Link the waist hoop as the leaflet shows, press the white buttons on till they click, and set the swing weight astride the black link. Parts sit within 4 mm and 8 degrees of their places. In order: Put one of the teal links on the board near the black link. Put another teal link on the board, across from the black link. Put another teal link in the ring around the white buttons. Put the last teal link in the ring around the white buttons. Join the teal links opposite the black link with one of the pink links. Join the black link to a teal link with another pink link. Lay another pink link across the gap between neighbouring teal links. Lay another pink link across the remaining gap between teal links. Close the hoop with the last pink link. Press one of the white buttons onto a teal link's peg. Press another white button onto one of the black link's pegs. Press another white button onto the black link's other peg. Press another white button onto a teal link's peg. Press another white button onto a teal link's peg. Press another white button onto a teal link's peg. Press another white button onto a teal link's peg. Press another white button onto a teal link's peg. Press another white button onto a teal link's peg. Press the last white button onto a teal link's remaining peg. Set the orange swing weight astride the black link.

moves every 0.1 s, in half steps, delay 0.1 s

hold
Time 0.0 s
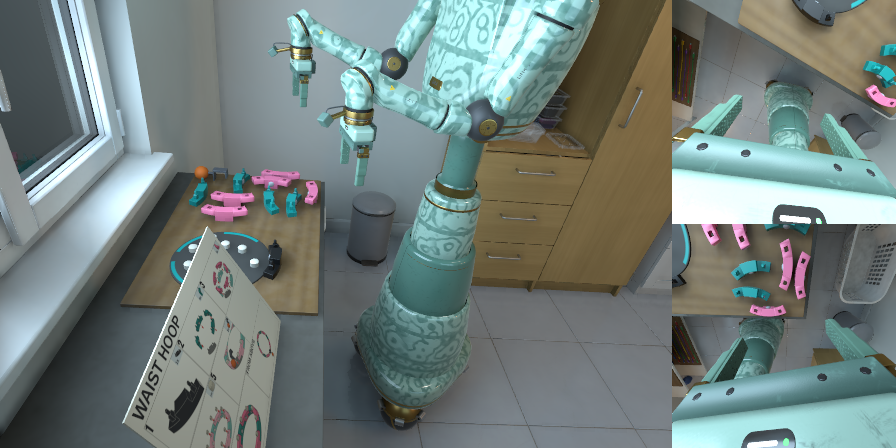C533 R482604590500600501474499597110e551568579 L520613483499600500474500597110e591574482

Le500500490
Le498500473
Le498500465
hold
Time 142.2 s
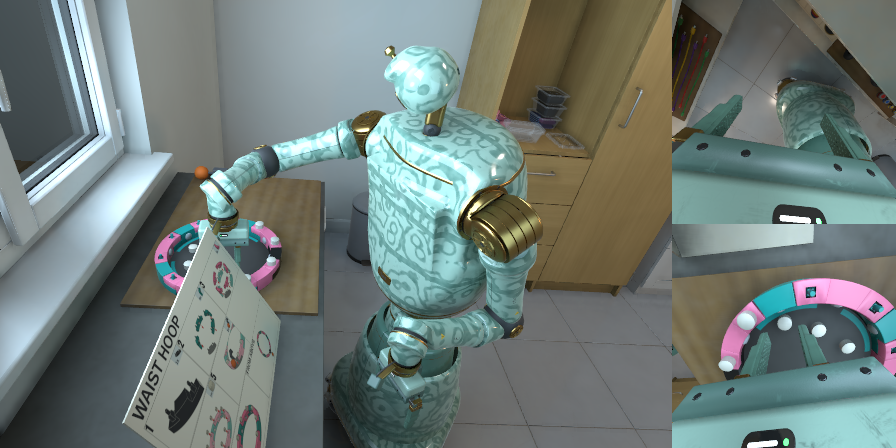C533 R447673457500600500401500485040e462630525 L550714396500600500456500590110e614674427

R499508498
R500504500
hold
hold
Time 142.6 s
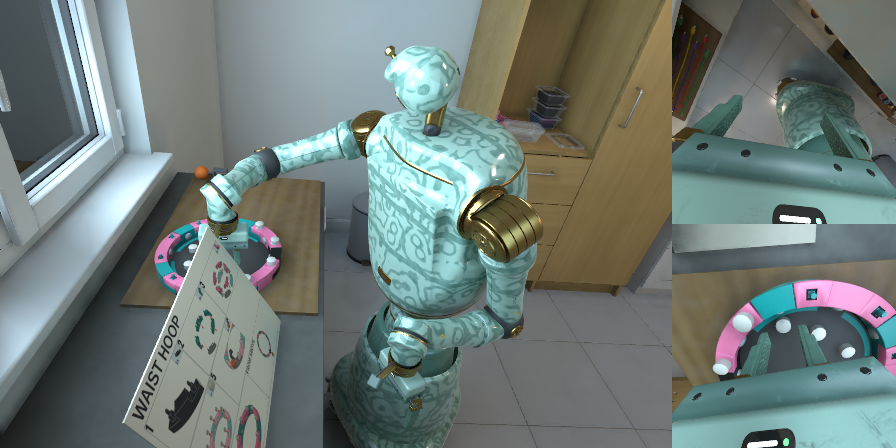C533 R446674457500600500401500483040e463631525 L550714396500600500456500590110e614674427

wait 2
R502506499
R502516499
R500528500
R500534500
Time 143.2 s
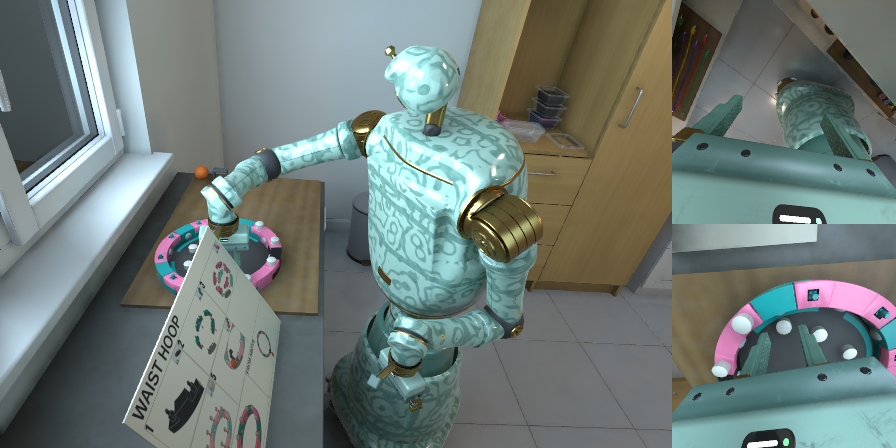C533 R447676457500600500401500483040e464632525 L551713396500600500456500590110e614674427

R502530499
R502522499
R501514502e508516499
R500508500
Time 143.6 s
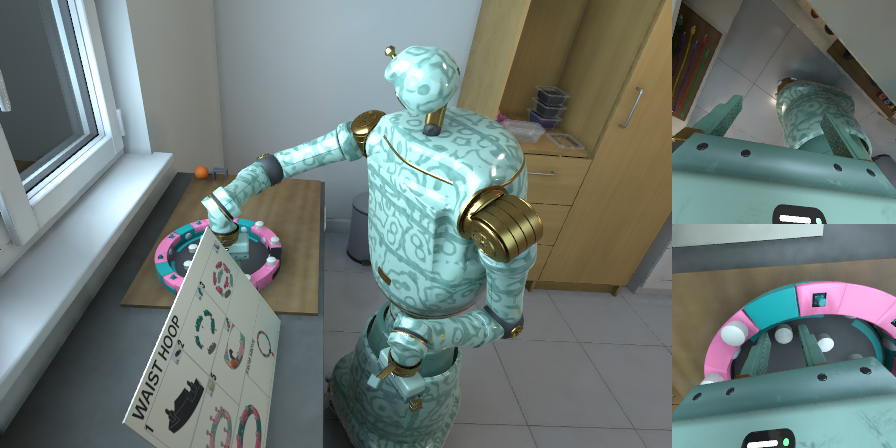C533 R447683456500600500401500483040e465636525 L551713396500600500456500590110e614674427

hold
hold
R501498502500500500460
hold
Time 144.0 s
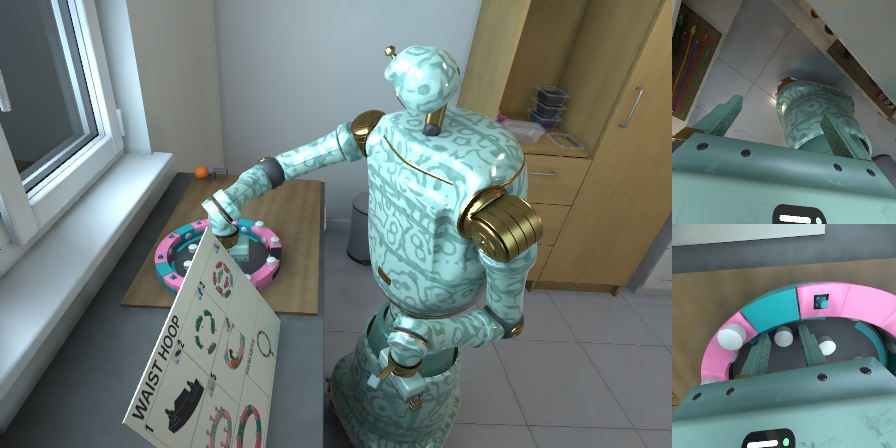C533 R447684456500600500401500483040e466638525 L550714396500600500456500590110e614674427

hold
hold
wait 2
R502490499
R502476499
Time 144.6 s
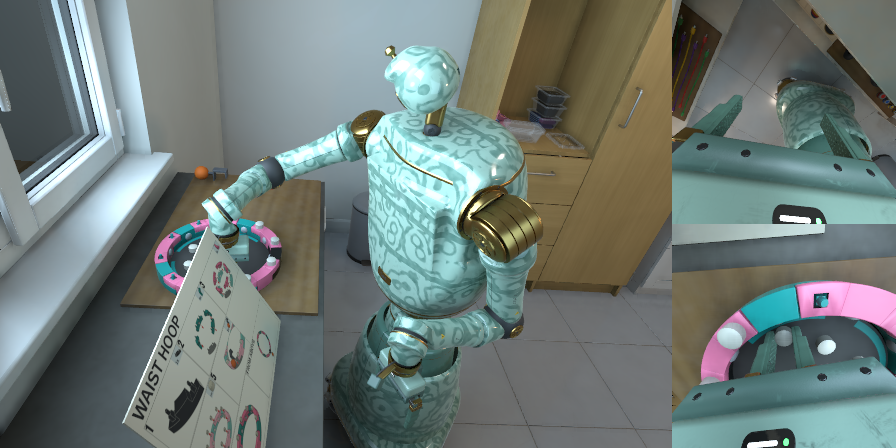C533 R447684457500600500401500483023e466638525 L550714396500600500456500590110e614674427

R500456500
R497440497
R482440477
R467452456
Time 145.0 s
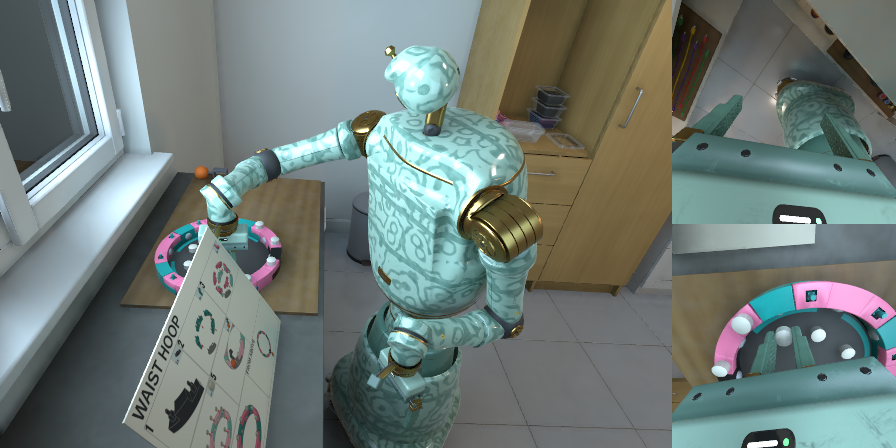C533 R446673456499600500401499483023e463632525 L550713396500600500456500590110e614674427

R462474449
R469496456
R480506471
R488510483
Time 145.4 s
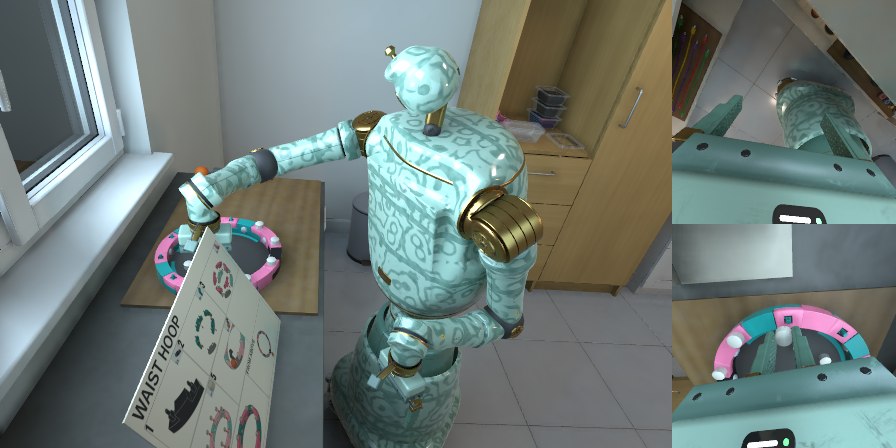C533 R438669446501600501401501484023e462627513 L550714396500600500456500590110e614674427

R494510494
R499508498
hold
hold
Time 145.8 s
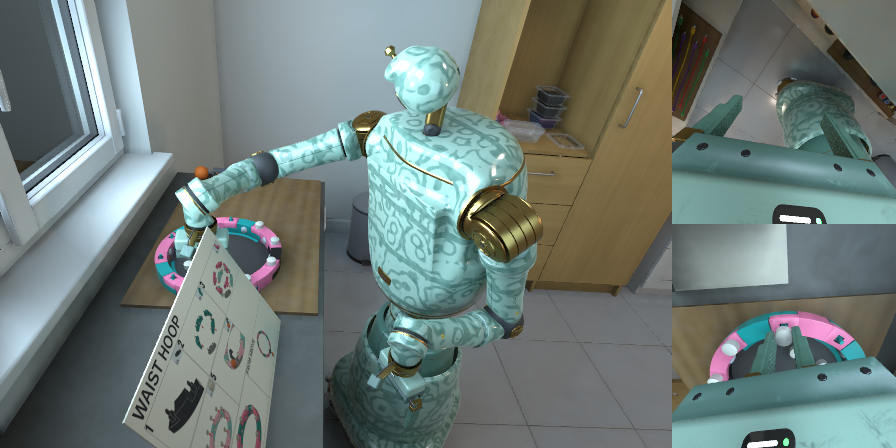C533 R437671445500600500401500483023e462628511 L550714396500600500456500590110e614674427

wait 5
R500504500
R498508501
R500508500
R500508500
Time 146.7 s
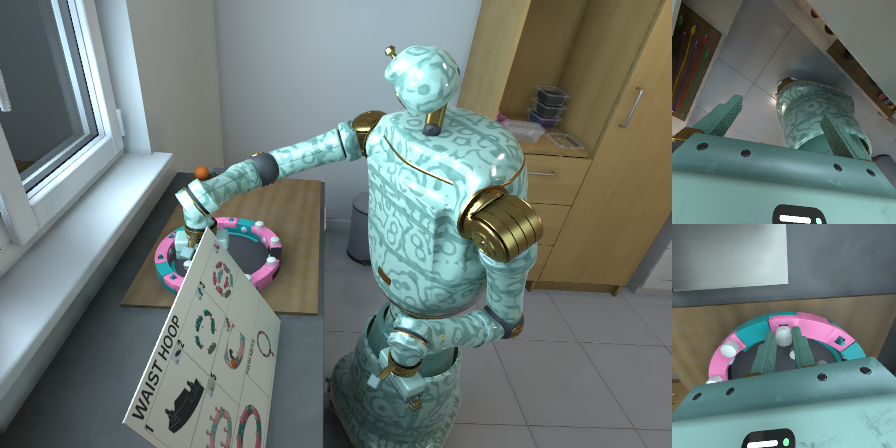C533 R437672444500600500401500483023e463629511 L550714396500600500456500590110e614674427

R500512500
R500514500e508516497
hold
R503502501
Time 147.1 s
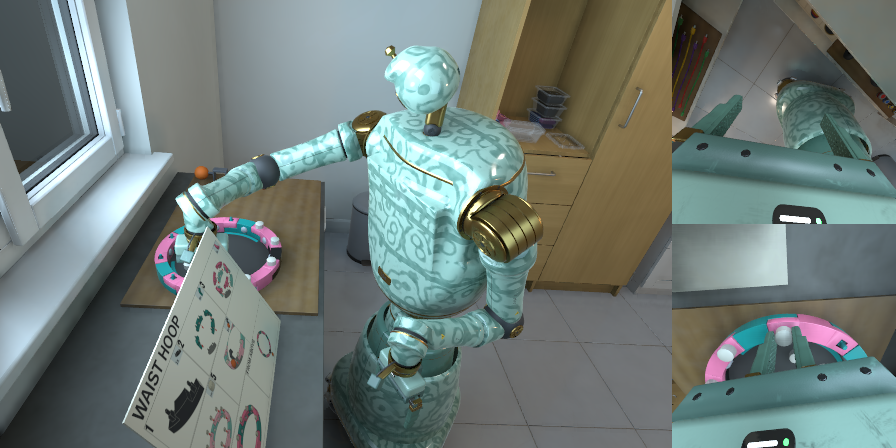C533 R437675444500600500401500483023e464631510 L550713396500600500456500590110e614674427

hold
hold
R500506500
R500514500
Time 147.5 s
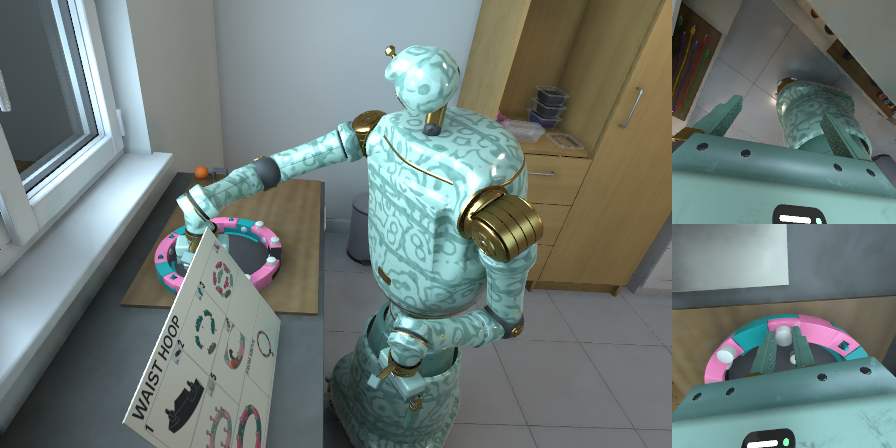C533 R437675444500600500401500483023e464631510 L550714396500600500456500590110e614674427

R500514500
R500514500
hold
hold
